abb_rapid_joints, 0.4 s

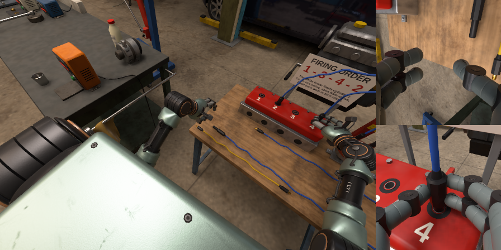R joints 29 9 67 -131 37 -134, 770 -229 157, 87 35 -36, 37 -93 0, 13, tips 0 -16 144, 12 15 146, -12 14 146. L joints -1 6 124 18 -80 -5, 532 203 153, 66 -23 -72, -71 10 -69, 32, tips 0 25 146, 12 -24 147, -12 -24 146. Torso joints 745. Base. Camera 110 40 696, 47 31 -83, 55 -83 0
T_ROB_R: MoveAbsJ [29.5,8.9,67.1,-131.0,37.4,-134.4], vmax, fine, tool0;
T_ROB_R: g_MoveTo 13.3;
T_ROB_R: Set_thumb [0.0,-16.2,144.5];
T_ROB_R: Set_index [11.5,14.8,145.8];
T_ROB_R: Set_middle [-11.5,13.6,145.8];
T_ROB_L: MoveAbsJ [-0.8,6.0,123.6,17.6,-79.5,-5.2], vmax, fine, tool0;
T_ROB_L: g_MoveTo 31.5;
T_ROB_L: Set_thumb [0.0,24.6,145.7];
T_ROB_L: Set_index [11.5,-24.1,146.6];
T_ROB_L: Set_middle [-11.5,-24.0,146.1];
Set_torso [745.5];
Set_base [0.0,0.0,0.0];

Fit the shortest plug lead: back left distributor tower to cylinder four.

T_ROB_R: MoveAbsJ [30.2,8.4,61.3,-127.4,35.0,-139.8], vmax, fine, tool0;
T_ROB_R: g_MoveTo 0.0;
T_ROB_R: Set_thumb [0.0,18.8,122.4];
T_ROB_R: Set_index [11.5,-13.3,131.7];
T_ROB_R: Set_middle [-11.5,-13.4,131.8];
T_ROB_L: MoveAbsJ [-0.2,5.7,123.0,17.4,-79.7,-5.3], vmax, fine, tool0;
T_ROB_L: g_MoveTo 31.6;
T_ROB_L: Set_thumb [0.0,24.5,145.7];
T_ROB_L: Set_index [11.5,-24.2,146.5];
T_ROB_L: Set_middle [-11.5,-24.1,146.0];
Set_torso [744.6];
Set_base [0.1,-0.1,0.0];
